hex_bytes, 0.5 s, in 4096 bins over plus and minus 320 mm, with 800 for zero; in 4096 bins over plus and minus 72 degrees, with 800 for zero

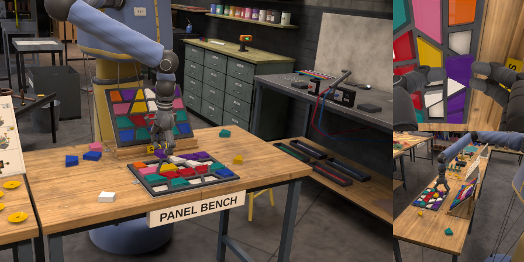R -100 624 1480, -1 100 1, -48 -1 88, 39, tips 0 -32 159, 15 30 160, -15 30 160. Base. Camera 693, 2 34 94, 100 -6 0

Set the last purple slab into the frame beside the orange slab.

8E77F0849800800800D75800800800800800800800800800800800801
